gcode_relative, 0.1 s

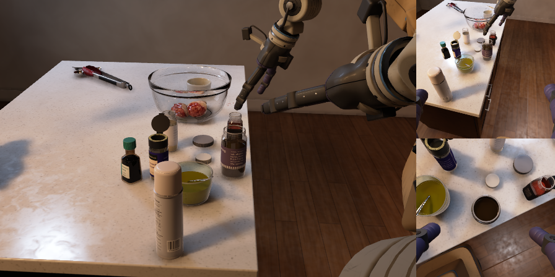R 355 -461 219, 37 -19 -91, -45 -90 0, 101, tips 0 -59 146, 0 58 147. L 275 -8 379, 22 -84 -50, -96 -27 3, 126, tips 0 75 146, 0 -74 147. Camera 386 536 581, 6 -90 -43, -100 -7 1

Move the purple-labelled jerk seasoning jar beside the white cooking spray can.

T1 G91 G1 X2.1 Y-1.7 Z-6.5 A-0.1 B-0.1 C0.6 S87.0
T1 M100 (thumb) 0.0 2.3 -0.1
T1 M100 (index) 0.0 -2.6 -0.2
